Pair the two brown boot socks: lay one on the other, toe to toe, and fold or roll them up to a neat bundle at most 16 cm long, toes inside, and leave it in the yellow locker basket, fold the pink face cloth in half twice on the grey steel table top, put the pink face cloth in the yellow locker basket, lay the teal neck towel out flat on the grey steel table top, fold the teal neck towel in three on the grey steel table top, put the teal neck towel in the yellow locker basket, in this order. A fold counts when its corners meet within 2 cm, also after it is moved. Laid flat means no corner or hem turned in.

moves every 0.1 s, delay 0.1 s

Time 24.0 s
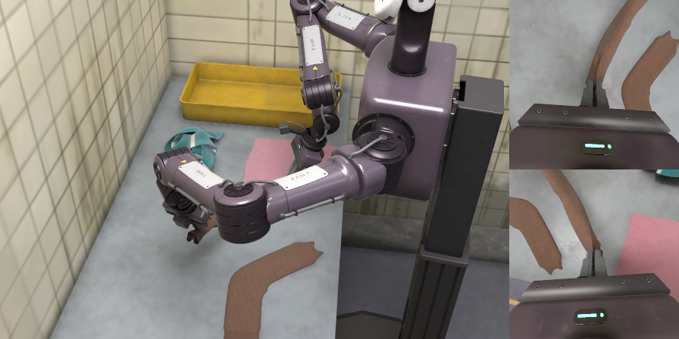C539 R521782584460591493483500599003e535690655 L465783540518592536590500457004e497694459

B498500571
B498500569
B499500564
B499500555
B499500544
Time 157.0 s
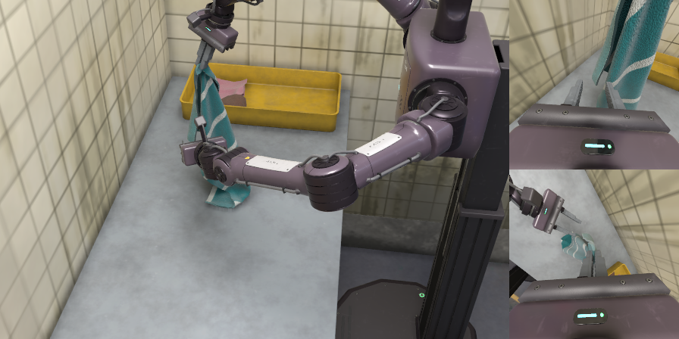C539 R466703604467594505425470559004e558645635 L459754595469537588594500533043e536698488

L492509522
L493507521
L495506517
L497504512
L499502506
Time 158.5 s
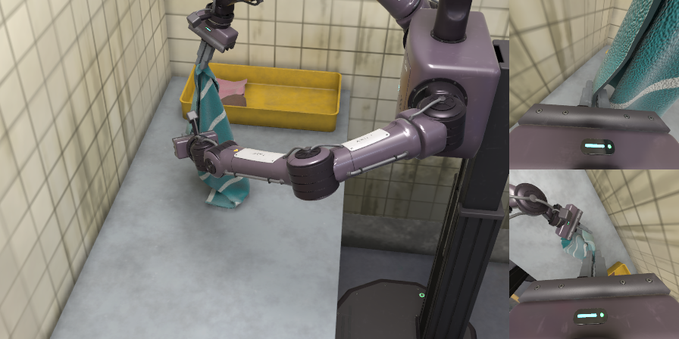C539 R466703604467594505425470559004e558645635 L453760608469537587594500533004e530703501

hold
hold
hold
hold
hold
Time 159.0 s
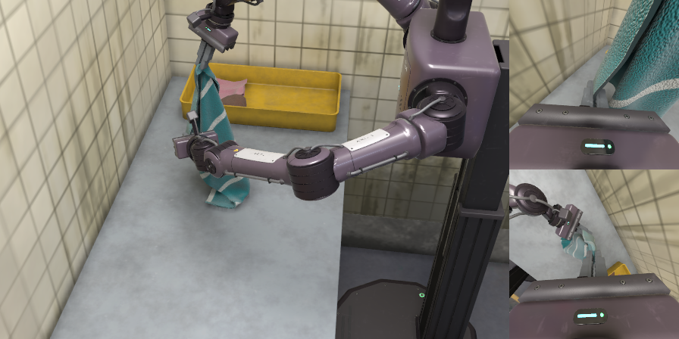C539 R466703604467594505425470559004e558645635 L453760608469537587594500534003e530703501

hold
L502499500
hold
hold
L502499501
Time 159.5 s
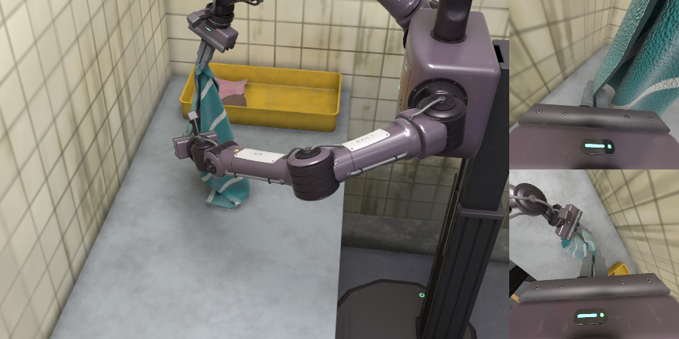C539 R466703604467594505425470559004e558645635 L453760608469537587594500534003e530703501

hold
hold
hold
hold
hold
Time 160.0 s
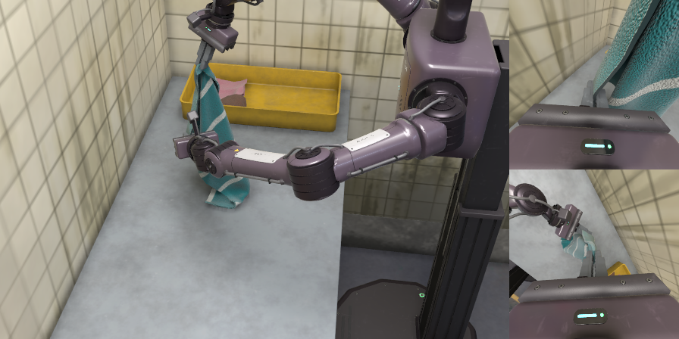C539 R466703604467594505425470559004e558645635 L454760608469537587594500533003e530703501

hold
hold
hold
hold
hold
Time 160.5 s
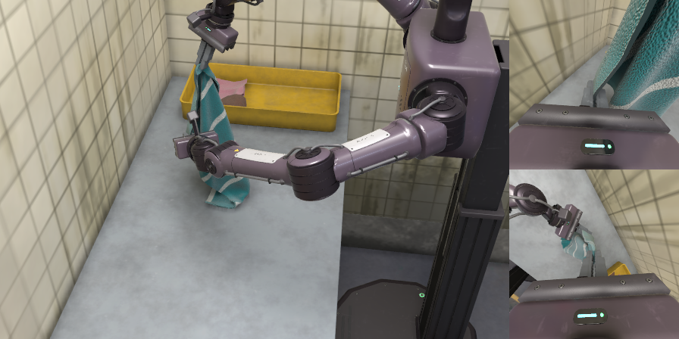C539 R466703604467594505425470559004e558645635 L453760608469537587594500534003e530703501

hold
hold
hold
hold
hold
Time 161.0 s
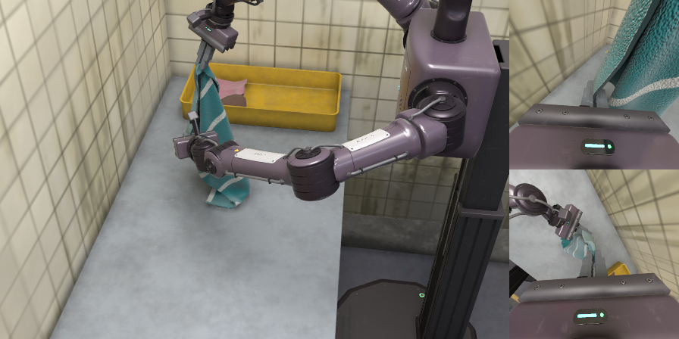C539 R466703604467594505425470559004e558645635 L453760608469537587594500534003e530703501

hold
hold
hold
hold
hold
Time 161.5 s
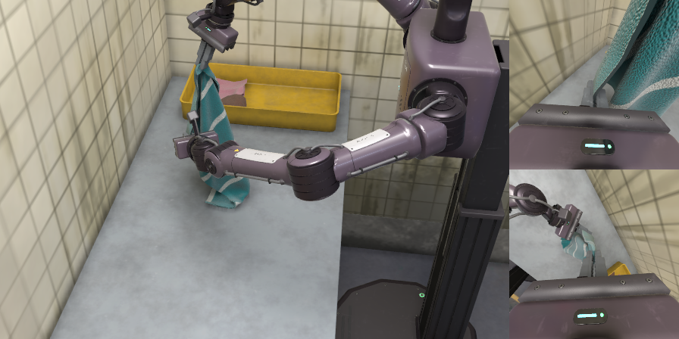C539 R466703604467594505425470559004e558645635 L454760608469537587594500534003e530703501

hold
hold
hold
hold
hold
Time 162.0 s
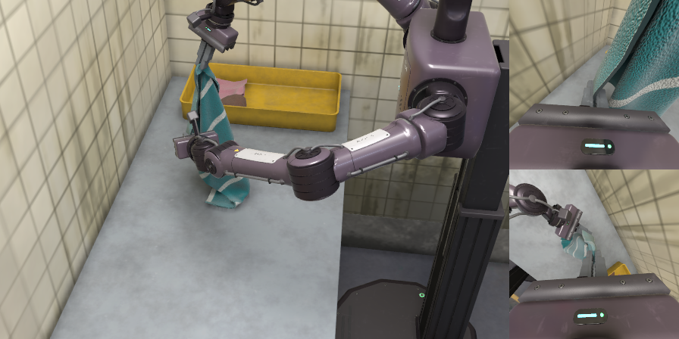C539 R466703604467594505425470559004e558645635 L454760608469537587594500534003e530703501

R503499503501498501500 L503497499499500501500
R504499504503495501500 L504493497498500501500e498491501
R506497506506490501500 L506488495496501502500e500485497
R507496507509486501500 L508483493494501503500
R508496509510482501500e509491501 L511480490492502504500
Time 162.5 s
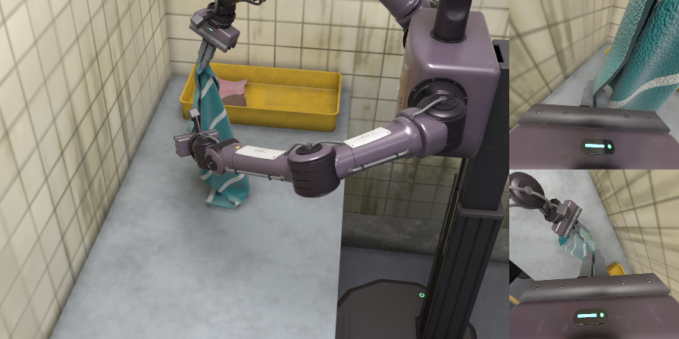C539 R467703605465594507420467550004e560643636 L455757607469540586594503533003e530699499

R509496510512479501500e508491505 L512478489491502505500
R510495511513478502500e505494508 L512478489491502505500
R509495511512478501500e507494508 L511477490491502505500
R508496510512478501500e508493508 L511478489491502504500
R508496510513478501500e505495510 L511478489491502504500
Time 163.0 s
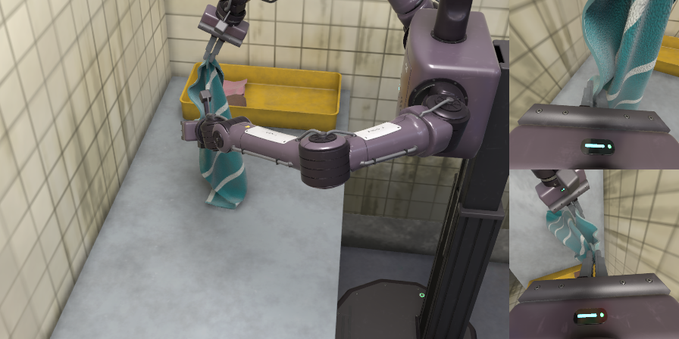C539 R471700610460591513409459508004e565638640 L460746600467550580594516529003e534687492

R509495510513478501500e506495511 L511477488492502505500
R509495510512478501500e507496513 L511477488492502505500
R509495510512478501500e506497515 L512478489491502505500
R509495510512478501500e507497514 L512477490491502505500
R508496510512478501500e506498516 L511477489491502504500
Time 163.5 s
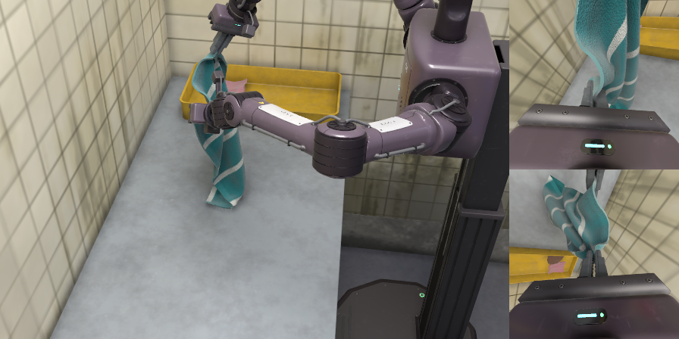C539 R475698615452586515417461461004e570634648 L466734593465559573593528522003e540676487

R508496510513478501500e505500518 L511478489491503504500
R509495510513478502500e504501520 L511478489491503505500
R509495510512478501500e506501520 L511478489491502505500
R508495510512478501500e507501519 L511477489491502505500
R507495510512478502500e505503520 L510476490491502505500
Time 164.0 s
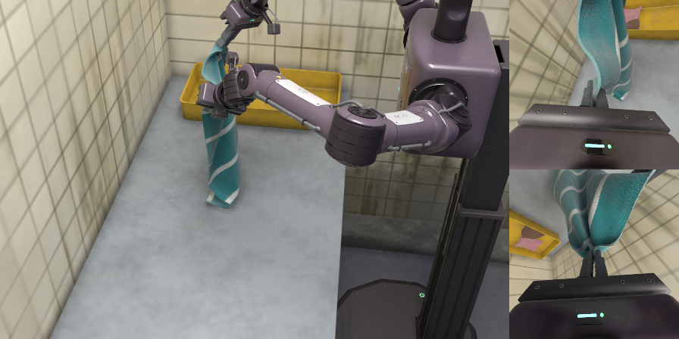C539 R478696620444582513443474422004e575633659 L471722586462567563591539513003e546667484

R502494510512481503500e503503516 L504475491491500506500
R494492510511484504500 L495472494490498509500
R482490510509488507500e495506507 L483468497488496513500
R473487510507492509500e490509505 L473465499487495515500
R468486511506495510500 L467463501487493517500
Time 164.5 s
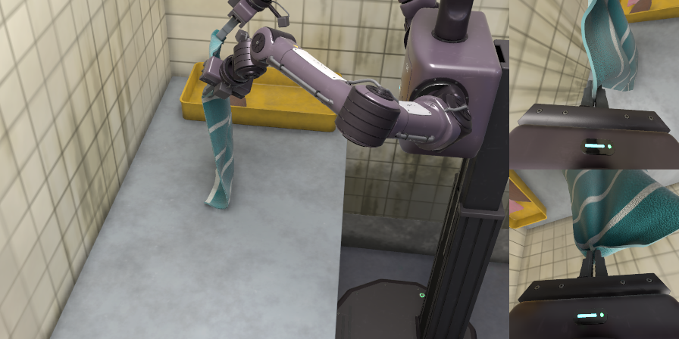C539 R476692624435575510473490404004e577634667 L469707582450571549584554505003e549657487

R465485511506496511500 L464462502487492519500
R465484510506496512500 L463461502487492520500
R465484509506496512500 L463461501487492520500e496481539
R464486508505496512500e483512498 L463465502489493518500e495486539
R463488508504497512500e478520502 L462470503491494517500e492494536
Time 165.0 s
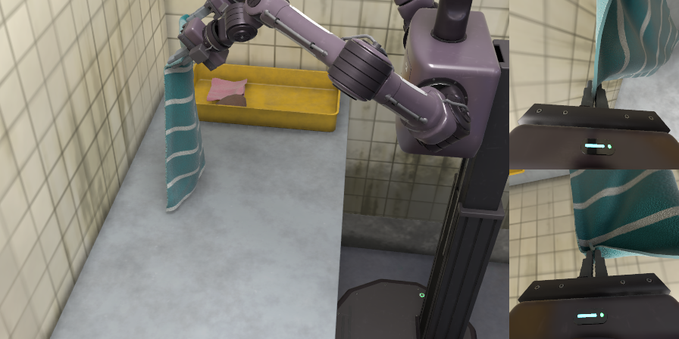C539 R456685630420559513482497402004e572637666 L449686582423559524560580498003e548644506

R461493508504498510500e475523500 L460481504494496515500e487503530
R460497507503499509500 L459489505497498513500e481513522
R459499504502499509500e476522491 L459495504500499512500e478521517
R460500504501499509500e475526490 L460498503502500511500
R463501504501499508500e477525487 L462499503502500510500
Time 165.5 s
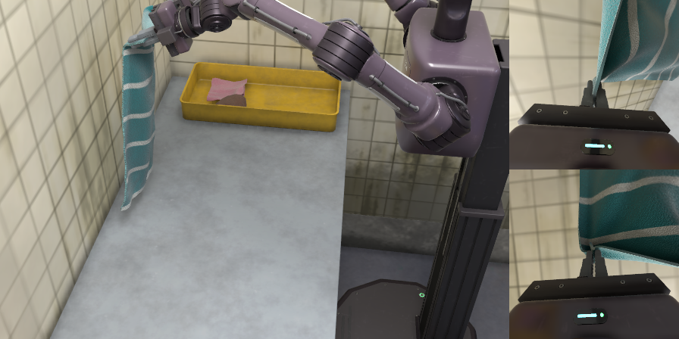C539 R433682635411543513485500401004e560647664 L426677585409538513538592494003e541647520

R467500505501500508500 L466499504501500509500
R475499504501500506500 L474499504501500507500
R483499502501499504500 L482500503501500505500
R493498501501499503500 L492499501
R500499500
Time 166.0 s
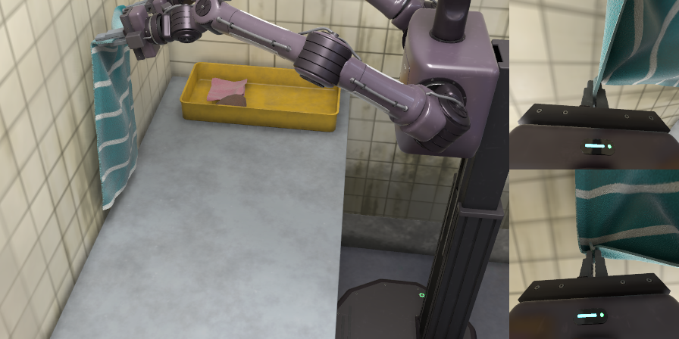C539 R415682637406532514485500401004e551657658 L408677588404525513525597496003e534655529

hold
R503499500500500500500
L501500499
hold
R501500499 L501500499501500501500
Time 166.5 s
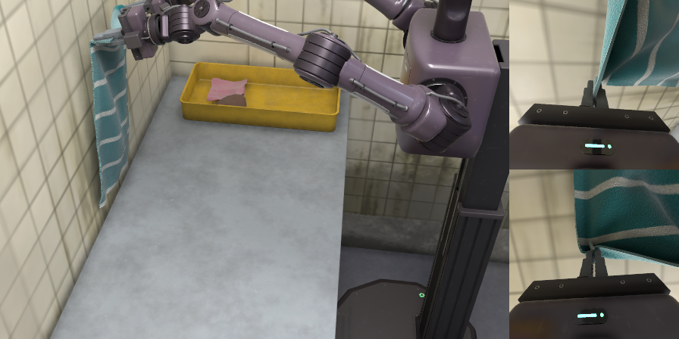C539 R415682637406531514486500401004e551658657 L408677588404525514524597496003e534656530

R501500498
hold
hold
hold
hold
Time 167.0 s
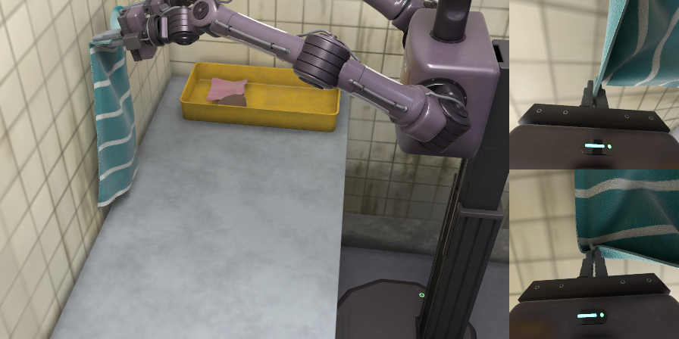C539 R414683637406531514486500401004e551658657 L407677587404524514524597497003e534656529

hold
hold
L502499500
hold
hold
